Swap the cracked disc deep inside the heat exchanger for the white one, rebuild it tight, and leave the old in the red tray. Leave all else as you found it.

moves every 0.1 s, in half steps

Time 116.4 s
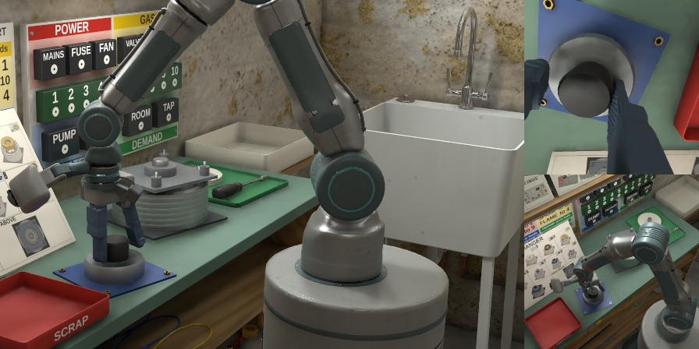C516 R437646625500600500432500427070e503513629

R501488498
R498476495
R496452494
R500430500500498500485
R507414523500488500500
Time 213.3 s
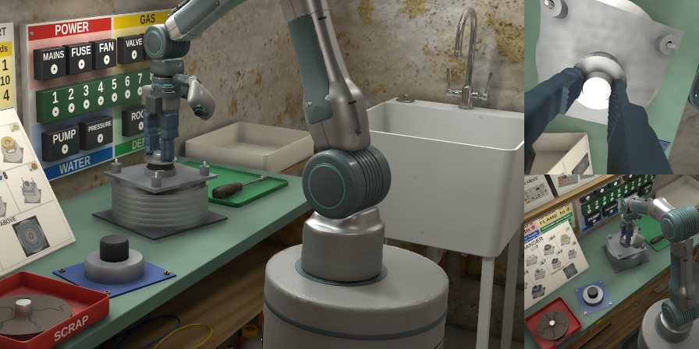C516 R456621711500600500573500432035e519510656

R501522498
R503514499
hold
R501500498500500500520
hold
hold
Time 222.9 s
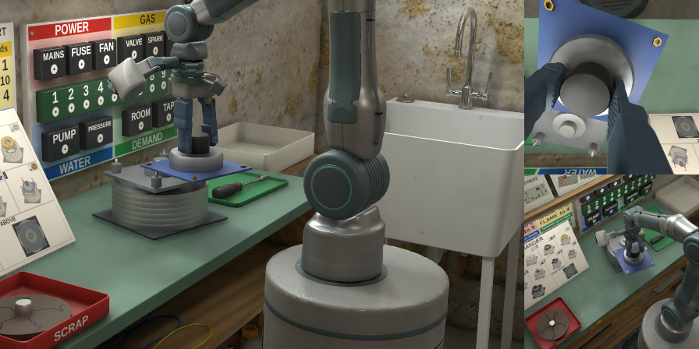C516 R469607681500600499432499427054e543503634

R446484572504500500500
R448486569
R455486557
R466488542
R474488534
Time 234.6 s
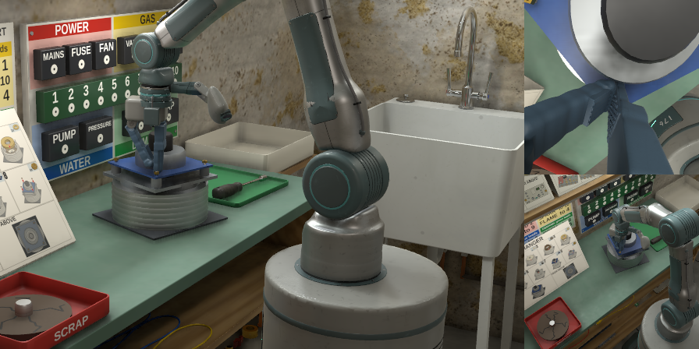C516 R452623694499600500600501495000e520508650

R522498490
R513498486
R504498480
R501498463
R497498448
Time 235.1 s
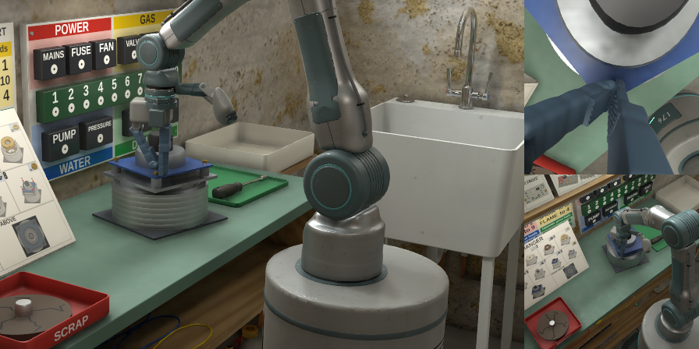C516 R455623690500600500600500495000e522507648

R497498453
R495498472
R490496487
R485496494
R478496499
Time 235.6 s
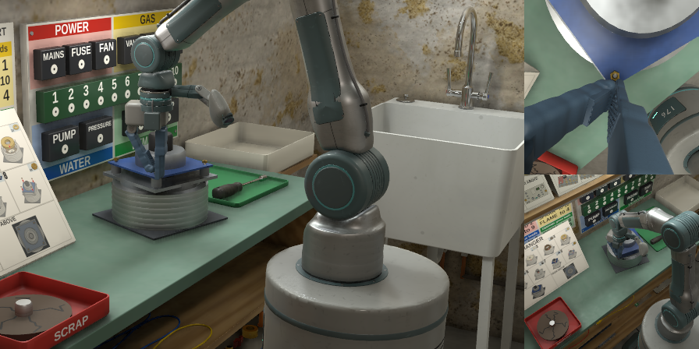C516 R453623684501600500600499495000e522507645

R474496504
R474498510
R473498521
R485498535
R498498543
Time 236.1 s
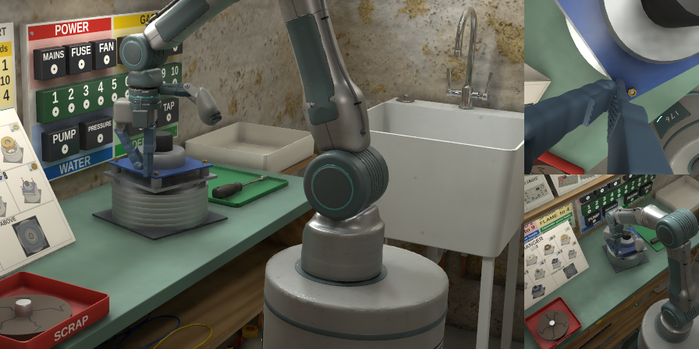C516 R447623689500600500600500495000e518509648

R516498538
R527498523
R531496509
R527496503
R528496497
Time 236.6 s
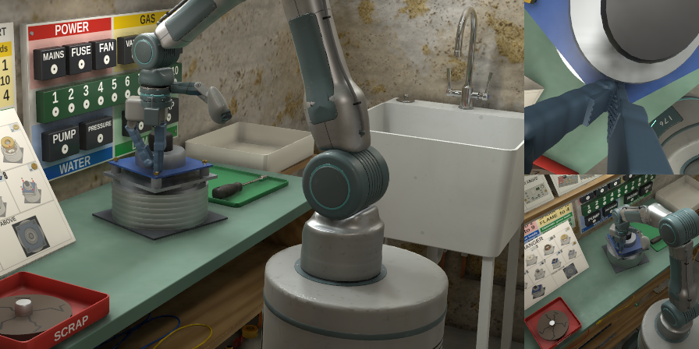C516 R453623694500600500600500495000e520508650

R521496492
R512498488
R506498481
R502498461
R498498446
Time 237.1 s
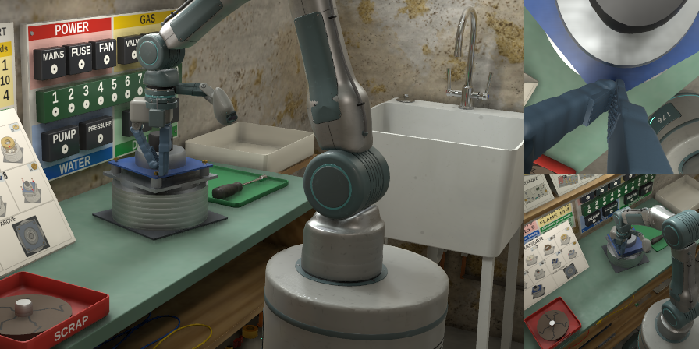C516 R455623689500600500600500495000e522507648

R496498455
R495498472
R491498490
R489498495
R501498494
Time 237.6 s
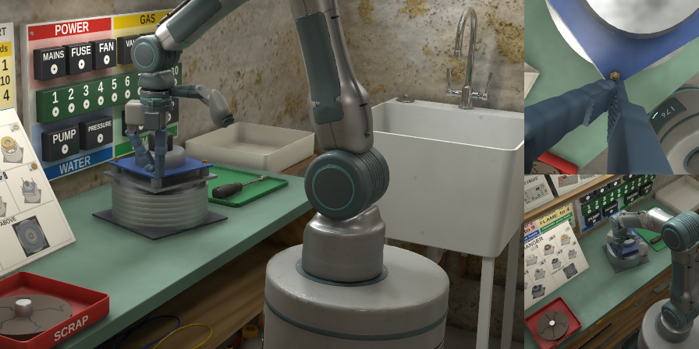C516 R454623684501600500600499495000e523507645

R514496493
R520496504
R510498517
R497500516
R489498504
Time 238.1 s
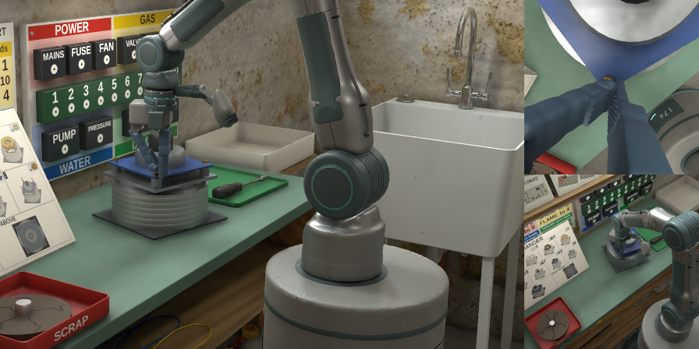C516 R455623686500600500600500495000e524507646

R492496492
R494498489
R490498489
R488498492
R499496493
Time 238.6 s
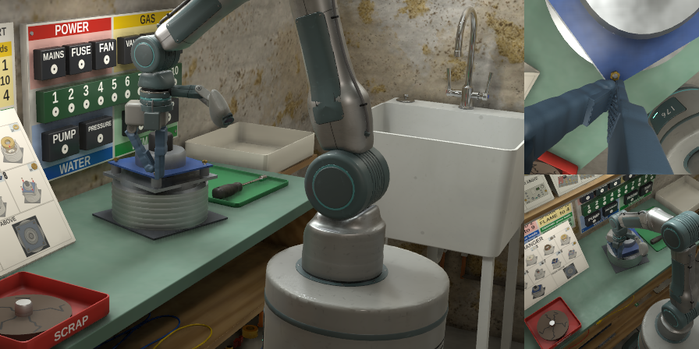C516 R453623684501600500600499495000e522507646

R515496491
R521496492
hold
hold
hold
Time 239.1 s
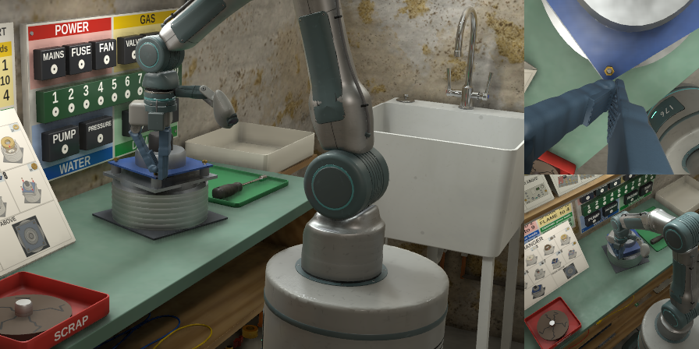C516 R456623683500600500600500495000e525506644

hold
R502498510
R502498521
R496498518
R491498505
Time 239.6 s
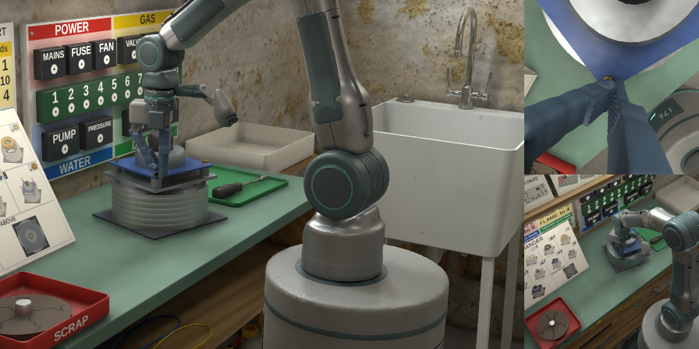C516 R455623686500600500600500495000e524507646

R491498491
R495498487
R490496489
R488496492
R501496494
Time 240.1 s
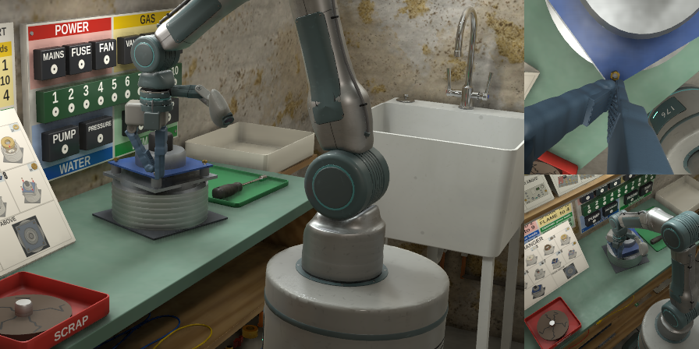C516 R453623684501600500600499495000e522507646

R516498494
R520498504
R509496515
R495498515
R490498502
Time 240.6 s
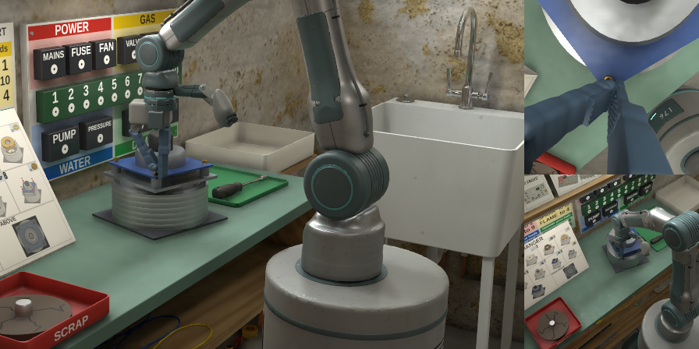C516 R455623686500600500600500495000e524507646

R492498492
R494496489
R490496489
R488496492
R499498493
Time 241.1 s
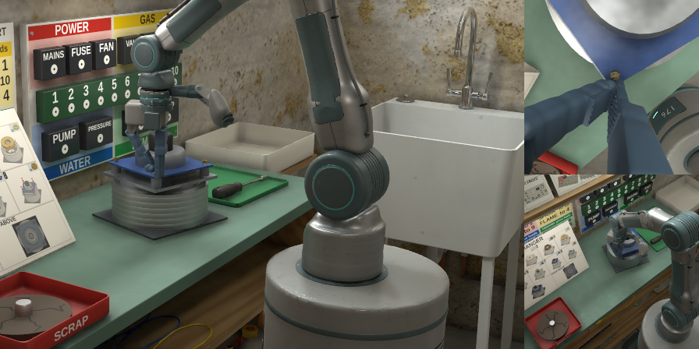C516 R453623684501600500600499495000e522507645

R516498494
R521496503
R511496516
R495498515
R489500504
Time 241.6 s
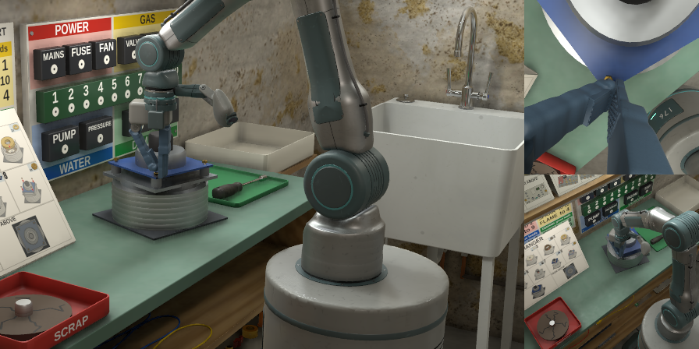C516 R455623686500600500600500495000e524507646

R492498492
R494496489
R490496489
R488496492
R499496493
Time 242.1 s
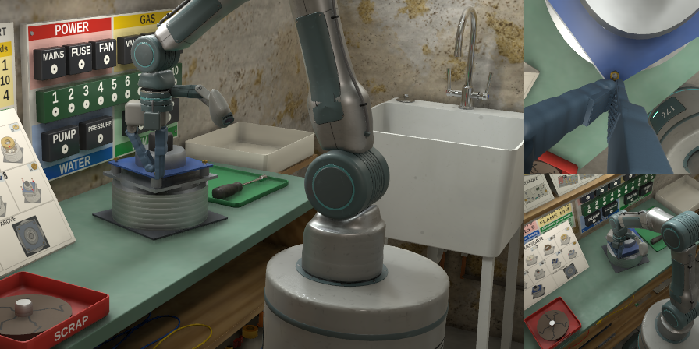C516 R453623684501600500600499495000e522507646

R514498493
R521498503
R511496516
R497498516
R489498504
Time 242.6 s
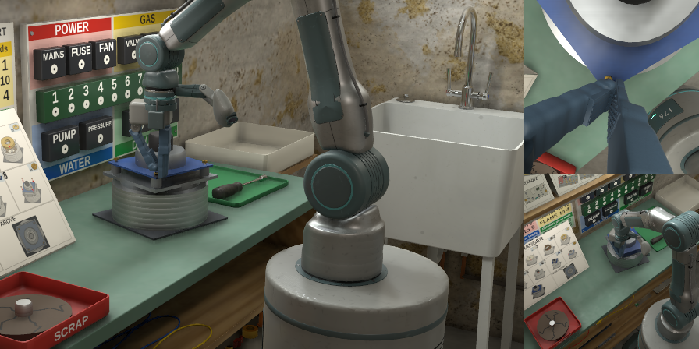C516 R455623686500600500600500495000e524507646

R492498492
R495496487
R490496489
R488496492
R501498494
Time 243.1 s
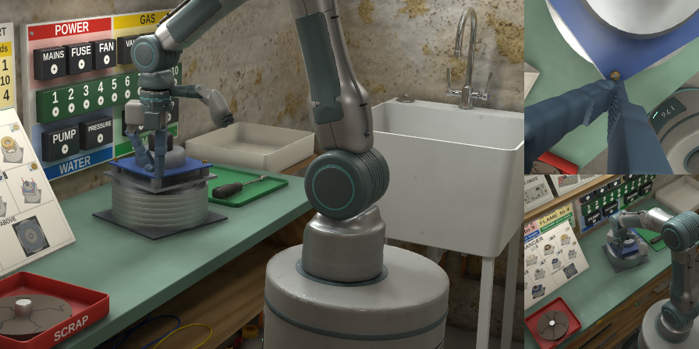C516 R453623684501600500600499495000e522507645

R516498494
R520496504
R511496516
R496498514
R490500502
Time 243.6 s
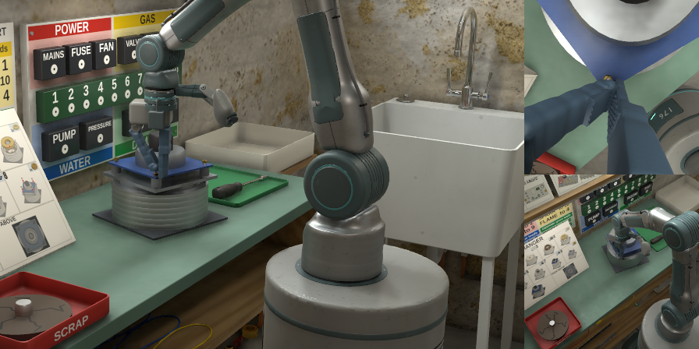C516 R455623686500600500600500495000e524507646

R491498491
R494498489
R489496491
R490496493
R501496494
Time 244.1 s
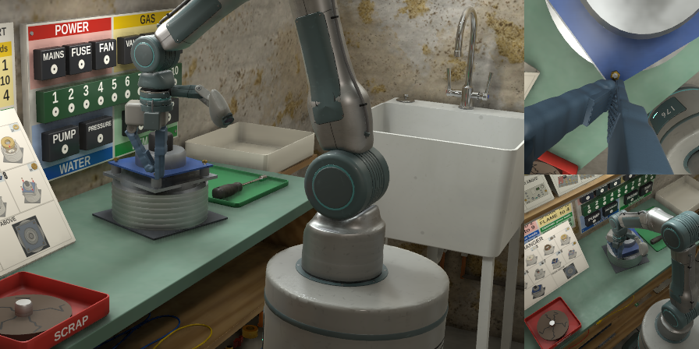C516 R454623684501600500600499495000e522507646

R516496494
R520496504
R511498516
R495500515
R489500504
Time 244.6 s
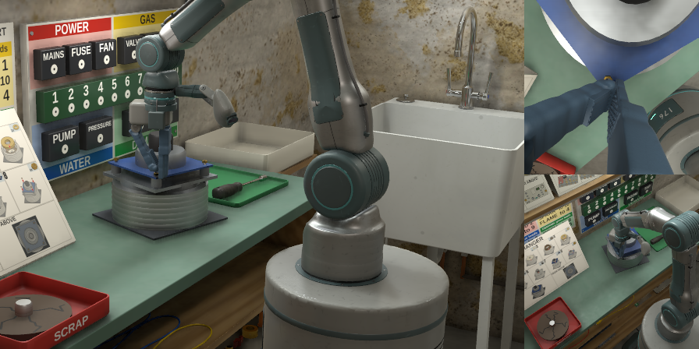C516 R455623686500600500600500495000e524507646

R491496491
R495498487
R490496489
R488496492
R499496493
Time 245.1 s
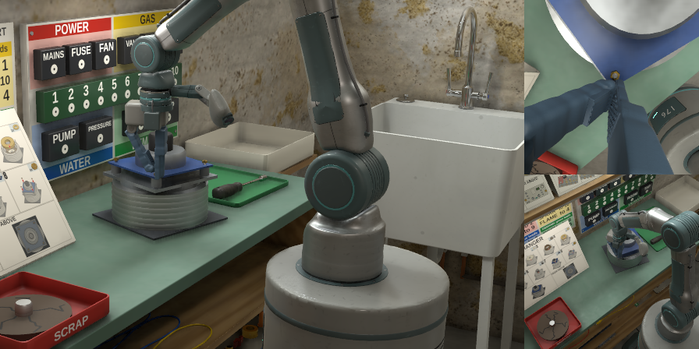C516 R454623684501600500600499495000e522507646

R516496494
R522498505
R511496516
R496498514
R490498502
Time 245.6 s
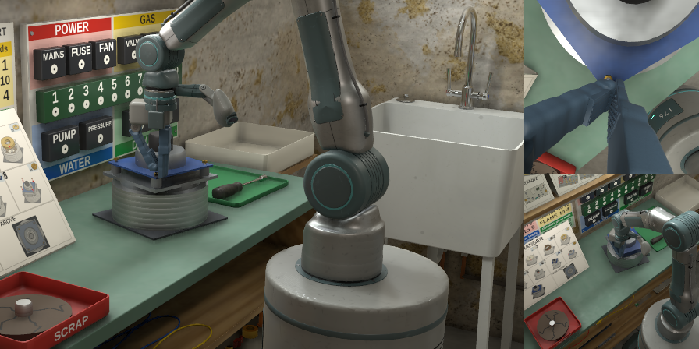C516 R455623686500600500600500495000e524507646

R492498492
R494498489
R490498489
R488498492
R501496494
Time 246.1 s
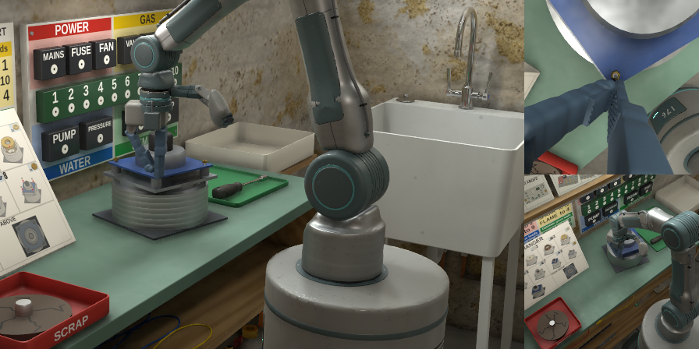C516 R454623684501600500600499495000e522507645

R516496494
R520496504
R511498516
R495500515
R489498504
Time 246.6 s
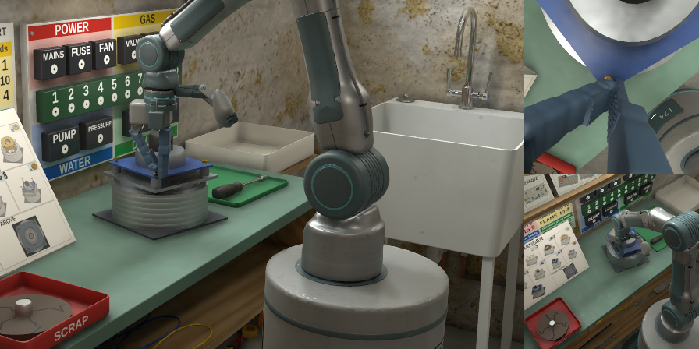C516 R455623686500600500600500495000e524507646

R492496492
R495496487
R490498489
R489498491
R500498491
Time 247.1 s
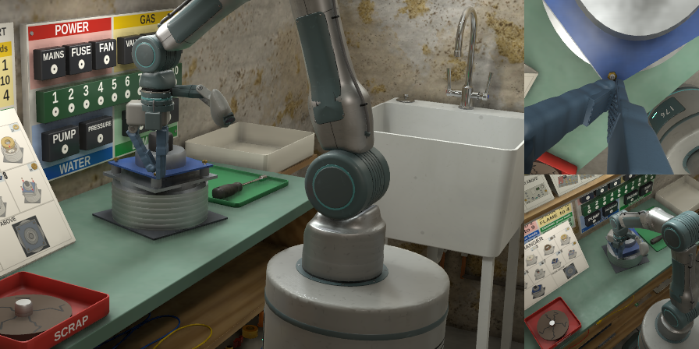C516 R454623685501600500600499494000e522507646

R509496489
R514496489
hold
hold
hold
hold
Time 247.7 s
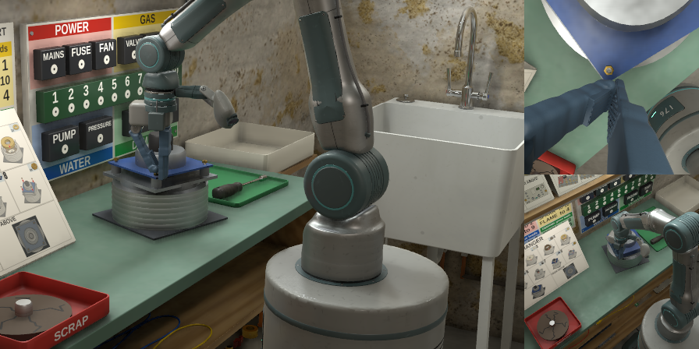C516 R456623683500600500600500495000e525506644

hold
R504498502500486500500
R506498507500468500500
R509498510500448500500
R510498513500438500500
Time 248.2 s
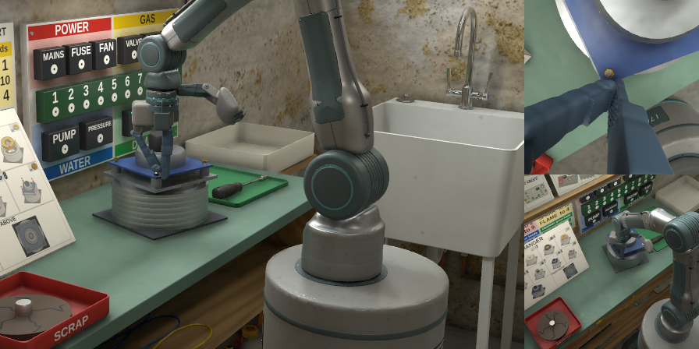C516 R457623685500600499598500521000e525506645

R510498511502442501500
R509498510502456501500
R500498509502476501500
R494498508
R490498502
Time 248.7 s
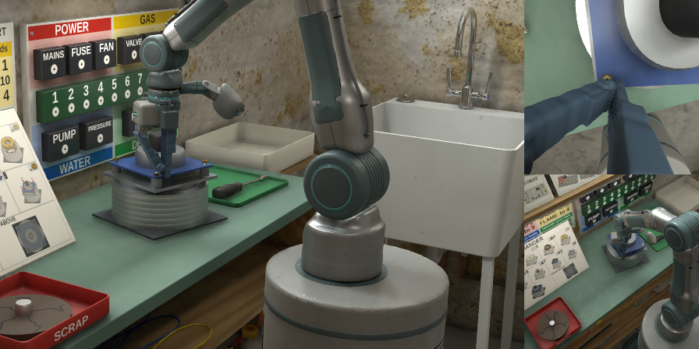C516 R457623688500600500589500546000e525506646

R492498492
R497498488
R500498485500500500500
R496496485
R493496486
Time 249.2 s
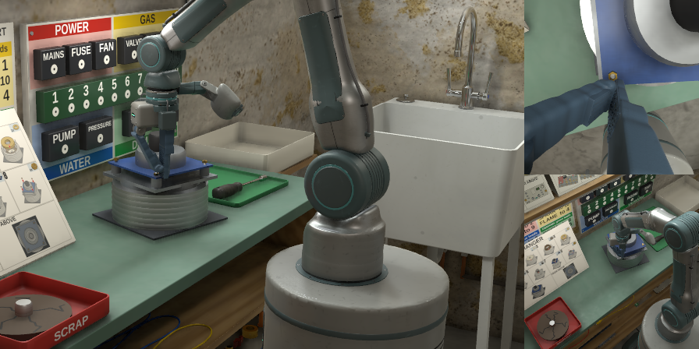C516 R456623685501600500589499545000e524506645

R503498493
R514498502
R512498512
R501496518
R489498510
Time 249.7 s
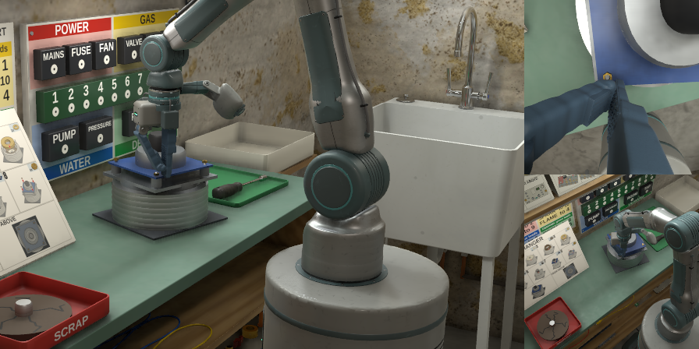C516 R457623687500600500589500546000e525506645

R488498497
R497498488
R500496485
R497496483
R493498486
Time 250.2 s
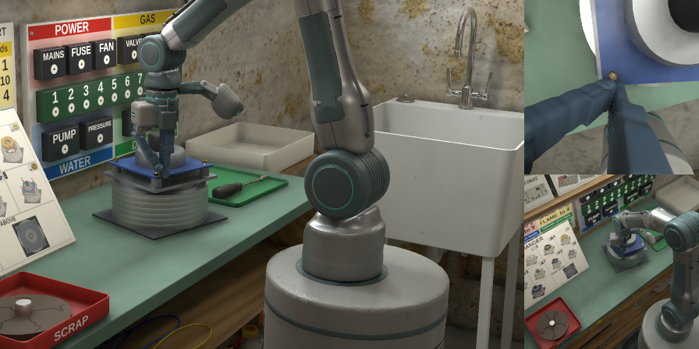C516 R456623685500600500589500545000e524506645

R501498492
R515498500
R517498501
hold
hold
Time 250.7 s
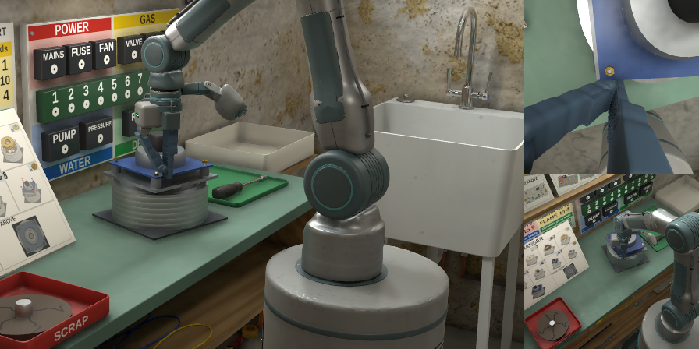C516 R458623685500600500589500546000e526506644

hold
R503486499
R499476502500504500500
R479476513500524500500
R457488529500546500500
R430496545500570500500
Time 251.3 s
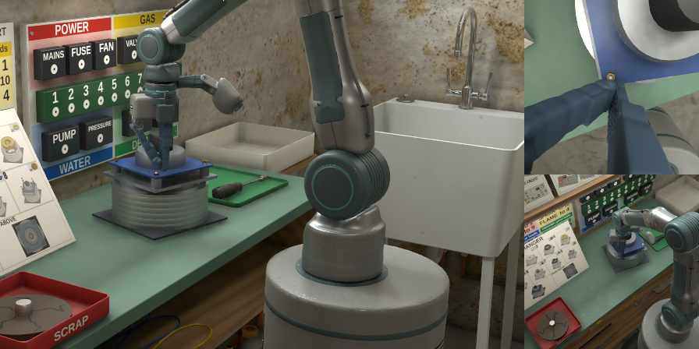C516 R454619688500600500595500531000e524507646

R416496557500586500500
R408496560500594500500
R410500561499594502500
R417502555499588502500
R429502547501576503500
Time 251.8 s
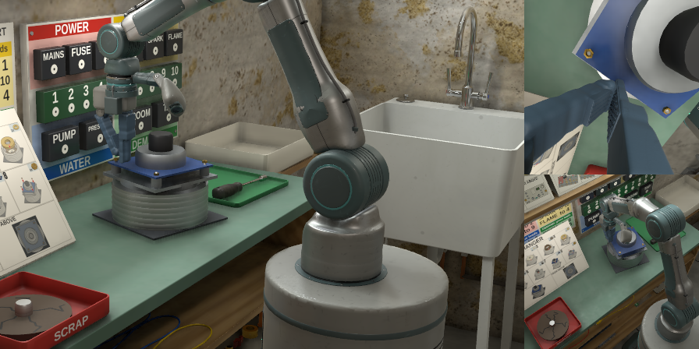C516 R432620703501600499589499455000e505516658

R448500534501554503500
R467498520501534503500
R485498509501516503500
hold
hold
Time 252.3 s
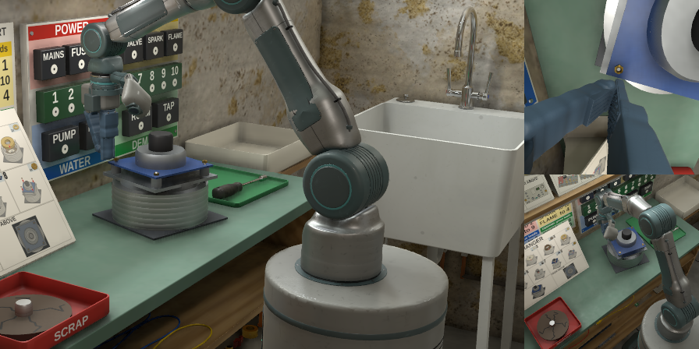C516 R423620708500600500573500432000e499520662

hold
hold
R504508502
R505516502
R507516505
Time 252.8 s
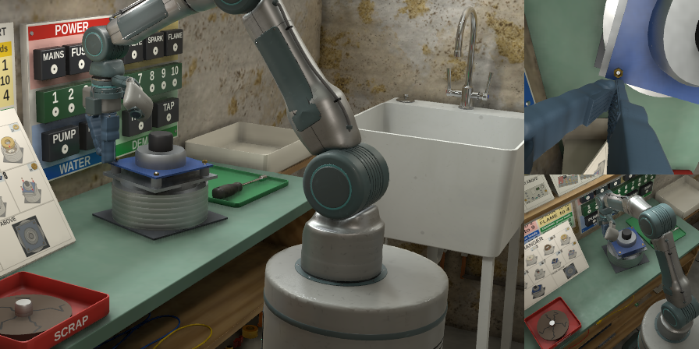C516 R424622709500600500573500432000e498521662

R504504506
R500498511
R491496516
R489498526
R493498536
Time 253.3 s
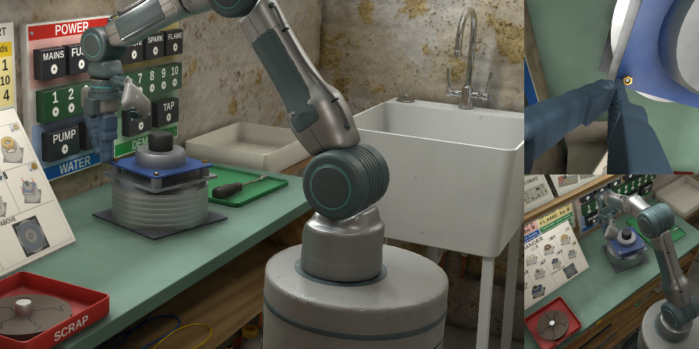C516 R422623713500600500573500432000e497523664

R511498540
R528498534
R538498517
R537496501
R529496489
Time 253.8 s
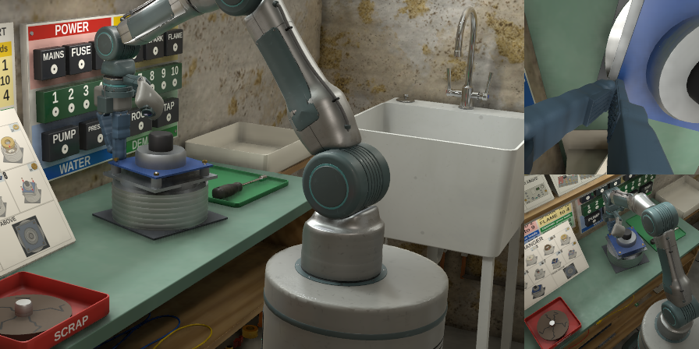C516 R428623718500600500573500432000e499522667

R524496485
R520496478
R511496481
R501498483
R493498482
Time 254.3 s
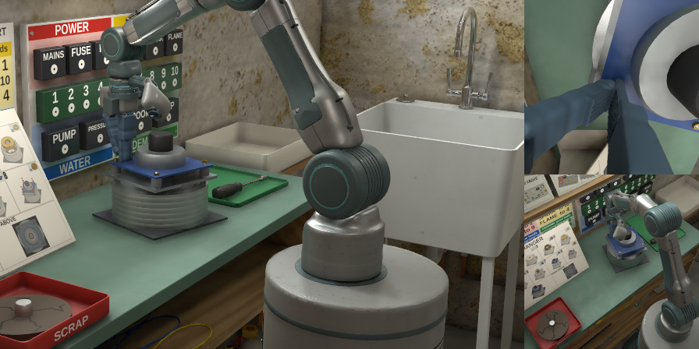C516 R432623715500600500573500432000e502519664

R478498471
R464498462
R469498467
R482496481
R486496496
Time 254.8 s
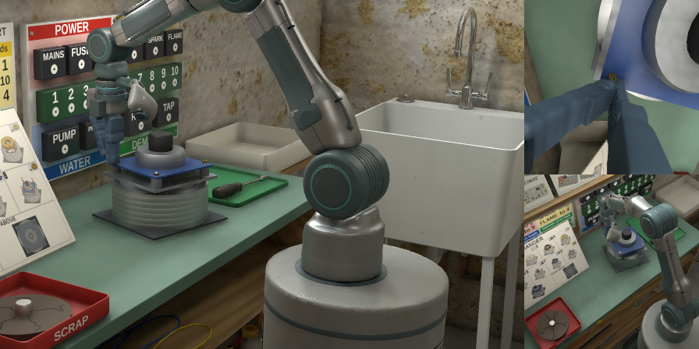C516 R426623709500600500573500432000e500520662

R489498504
R486498511
R486498518
R488498527
R494496532
